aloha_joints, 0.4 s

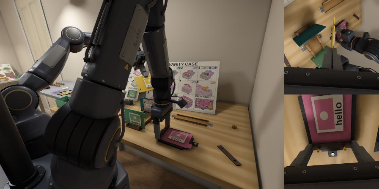R joints -19 31 -22 119 -16 34 104, 392 -207 23, -1 0 -100, -100 0 1, 89. L joints -13 53 11 51 12 89 -8, 536 -39 226, -33 -56 -76, -39 -66 64, 1. Torso joints 466. Base. Camera -58 -430 369, 77 54 -33, 55 -83 -7
[-0.219, 0.927, 0.201, 0.889, 0.205, 1.559, -0.137, 0.01, -0.338, 0.543, -0.390, 2.069, -0.279, 0.585, 1.807, 0.81, 0.466, 0.000, 0.000, 0.000]

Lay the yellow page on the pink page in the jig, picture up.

[-0.219, 0.927, 0.201, 0.889, 0.206, 1.560, -0.137, 0.00, -0.333, 0.551, -0.389, 2.070, -0.278, 0.576, 1.805, 0.94, 0.466, 0.000, 0.000, 0.000]
